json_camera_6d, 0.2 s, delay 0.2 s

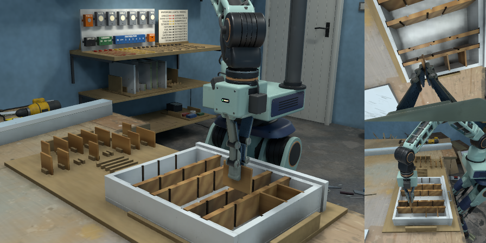R 113 98 893, -1 96 27, 70 -19 69, 5. Base. Camera 1268, 1 -96 -26
{"arm": {"position": [0.113, 0.098, 0.893], "rotation": [-0.711, -0.200, 0.674, 0.703, -0.186, 0.686], "gripper": 0.005}, "base": [0.000, 0.000, 0.000]}

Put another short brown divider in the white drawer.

{"arm": {"position": [0.136, 0.112, 0.873], "rotation": [-0.711, -0.193, 0.677, 0.704, -0.180, 0.688], "gripper": 0.000}, "base": [0.000, 0.000, 0.000]}
